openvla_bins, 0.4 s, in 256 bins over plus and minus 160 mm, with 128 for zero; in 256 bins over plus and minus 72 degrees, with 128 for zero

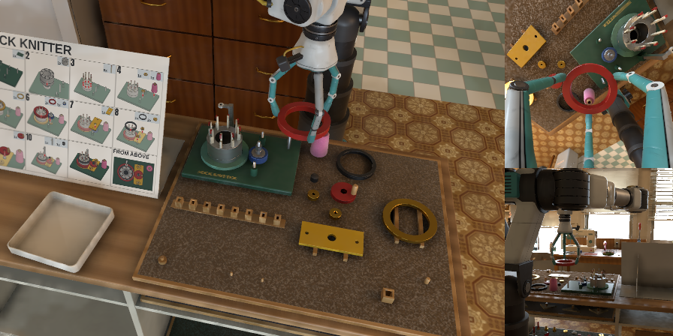R 110 -102 970, -4 69 73, -15 -72 67, 105, tips 0 -57 199, 52 30 199, -52 30 200. Base. Camera 1583, 4 -69 -72

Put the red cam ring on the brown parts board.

201 146 134 128 128 128 132 128 128 128 128 128 128 128 129 128 128 128 128
